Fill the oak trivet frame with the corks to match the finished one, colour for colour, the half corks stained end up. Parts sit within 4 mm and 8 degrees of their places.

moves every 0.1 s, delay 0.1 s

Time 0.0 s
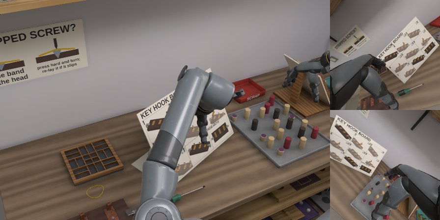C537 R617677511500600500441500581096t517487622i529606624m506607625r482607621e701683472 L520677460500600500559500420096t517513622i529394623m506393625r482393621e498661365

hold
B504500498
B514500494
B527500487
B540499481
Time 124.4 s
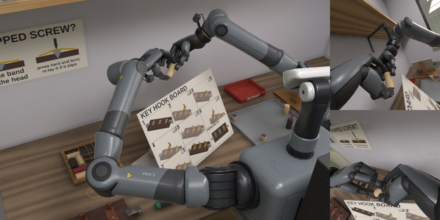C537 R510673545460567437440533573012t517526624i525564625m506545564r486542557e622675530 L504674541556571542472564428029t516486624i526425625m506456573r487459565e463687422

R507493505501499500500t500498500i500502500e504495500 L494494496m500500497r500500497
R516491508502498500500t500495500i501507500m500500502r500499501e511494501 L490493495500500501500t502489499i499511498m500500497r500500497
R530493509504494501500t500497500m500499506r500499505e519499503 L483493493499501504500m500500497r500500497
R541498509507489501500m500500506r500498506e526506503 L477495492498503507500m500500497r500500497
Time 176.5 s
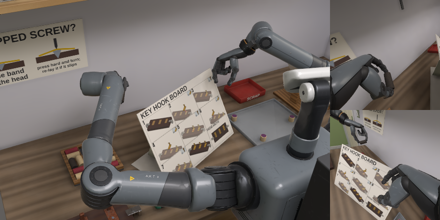C537 R562694549488592464412507547020t517521623i526571625m506544575r487540567e666684523 L456695527521593530517526405029t517486624i526426625m506455564r487458557e463675403

R543525495511488498500 L465526494490485505500
R543525494511488498500 L465526494490485504500e499501506
R542525494511488498500 L465527494489485504500e499502508
R541526494512488498500 L466528494490486504500
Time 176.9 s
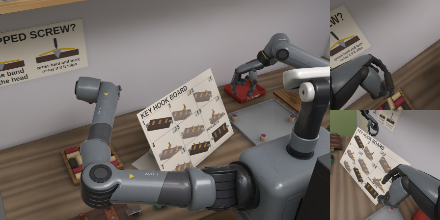C537 R581705547495598479405502532020t517521623i526571625m506544575r487540567e683683512 L440707523510598518537513408029t517486624i526426625m506455564r487458557e463675405

R539529494511488498500 L467533495490486504500
R537532493510489498500 L468536496490486505500
R532537494509490499500 L472541497491487504500
R527541495508491499500 L477545497493489503500
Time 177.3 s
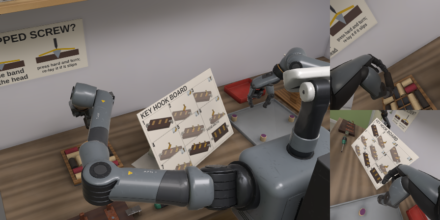C537 R595717545499600493402500518020t517521623i526571625m506544575r487540567e693676500 L428720521503600506553503415029t517486624i526426625m506455564r487458557e463679409

R519541497505494499500 L484544498495493503500
R512538498502497499500 L490540499
R507529499 L495530500500499501500
R504520499 L499521499500499500500
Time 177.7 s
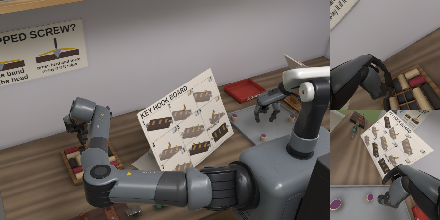C537 R602735544500600500401500510020t517521623i526571625m506544575r487540567e697668492 L421739520500600500560500420029t517486624i526426625m506455564r487458557e463687414

R501510499 L500510500
hold
R500500500 L500500500
hold
hold
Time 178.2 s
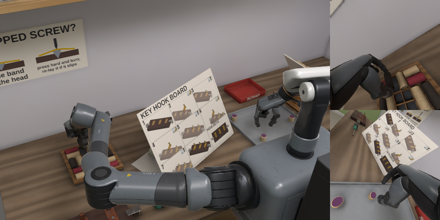C537 R603738544500600499401500510020t517521623i526571625m506544575r487540567e697670493 L421742520500600500561500421029t517486624i526426625m506455564r487458557e463688414

hold
L500499500
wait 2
Rt500499500i500502500
Rt500492502i501510502 Lt501489498m500500499r500499499
Rt500480502i502521502
Rt500472499i502525500
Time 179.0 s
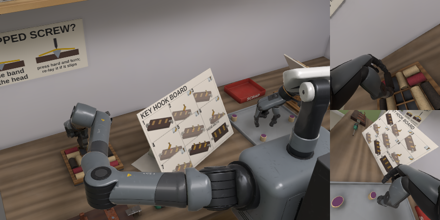C537 R603738544500600499401500510036t517512626i527583627m506544575r487540567e697670493 L421742520500600500561500421028t516485623i526426625m506455563r486457556e463688414

Rt500475496i502522496
hold
hold
hold
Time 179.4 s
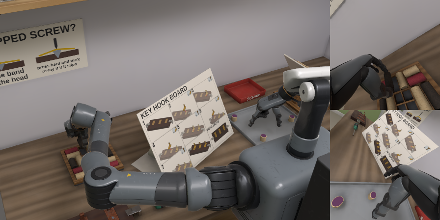C537 R603737544500600499401500510070t516488622i529605624m506544575r487540567e697670493 L421742520500600500561500421028t516485623i526426625m506455563r486457556e463688414

hold
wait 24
R500502500t500513502i499489502 L501508501500501500500
R500503500t500517500i498484500 L501517502
R500504500t501517496i499485497 L500519502500501500500
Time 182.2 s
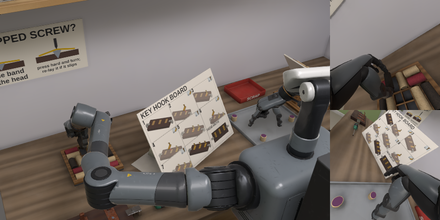C537 R603738544500600500401500510067t517490622i529602624m506544575r487540567e697670493 L421743520500600500560500420028t516485623i526426625m506455563r486457556e463689414

R500504500t501514488i499488490 L500514501
R500503500t500512486i499488486 L500510500t503489499
R500503500t500510490i499489489 L500506499t502492500i499509499
R500504500t500509495i499490494 L500504500t501497500i500503500e500497500
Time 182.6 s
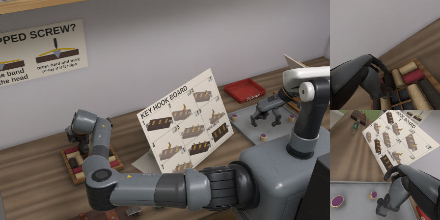C537 R603739544500600499401500510033t517513612i527580615m506544575r487540567e697672493 L421750521500600500560500420028t516485623i526426625m506455563r486457556e463692415

R500504500t500501500i500501500 L500503500t499500500i500499500e500498500
R500503500t500502500i500498500 Lt499501500i500499500
R501503500t500500499i500498499 Lt500502500i500498500
R501503499t500503499i499494498m500499499r500500499 L500498500t500502500i500498500
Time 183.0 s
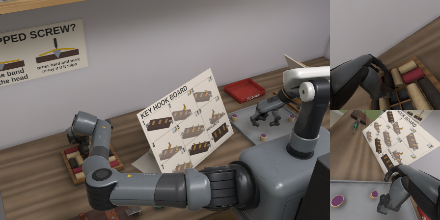C537 R603741544500600499401500510025t517519608i526575610m506544575r487540567e697673493 L421751520500600500560500420031t516487623i526424625m506455563r486457556e463692415

R500504500t500501500i500499500m500499500r500500501 L500497500t500505500i500494500m500500502r500501502
R500504500t500502500i500498500r500500499 L500494500t500504500i500494500m500500506r500501505
R500503500t500501500i500501500m500500501r500500501 L500493500t501502500m500501508r500501505
R500503500i500499500r500501500 L500492500m500501507r500501505
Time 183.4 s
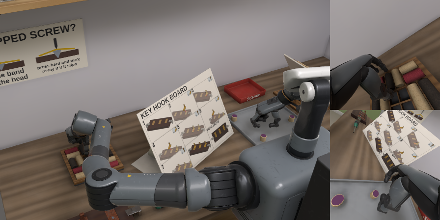C537 R603743544500600499401500510019t518521608i526570609m506543574r487540566e697675493 L421749520500600500560500420038t516491623i527418625m506456567r487458560e463691415

R500504500i500501500r500500501 L500491500m500500505r500501505
R500504500 L500491500m500500503r500501505
R500503500 L501491500m500500502
R500503500 L501491500
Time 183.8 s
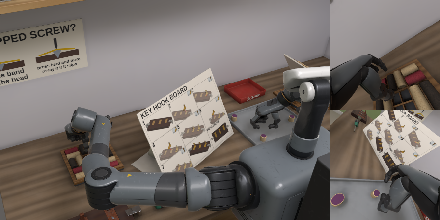C537 R603744544500600499401500510019t518522608i526571609m506544575r487540567e697676494 L421746520500600500560500420038t517491623i527417625m506456574r487460566e463689415

R500503500 L500491500m500500501
R500504500 L500493500
R500504500 L500494500
R500503500 L500495500
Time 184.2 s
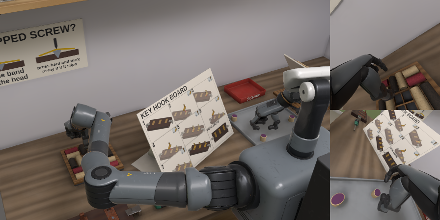C537 R603746544500600499401500510019t518522608i526571609m506544575r487540567e698677494 L421742521500600500560500420038t517491623i527417625m506457575r487460567e463688414

R500503499 L500496500
hold
R500501500
hold
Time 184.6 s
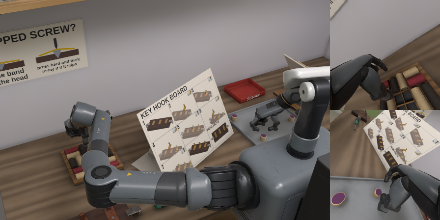C537 R603747544500600499401500510019t518522608i526571609m506544575r487540567e698678494 L421741521500600500560500420038t517491623i527417625m506456575r487460567e463688414

hold
Li500499500
Lt500502500i500496500
Lt500509501i501489501
Lt500516500i502483500
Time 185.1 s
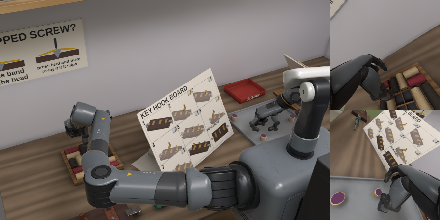C537 R603747544500600499401500510019t518522608i526571609m506544575r487540567e698678494 L421741521500600500560500420041t517492624i527414625m506456575r487460567e463688414

Lt500518498i501484498
Li501490498
hold
hold
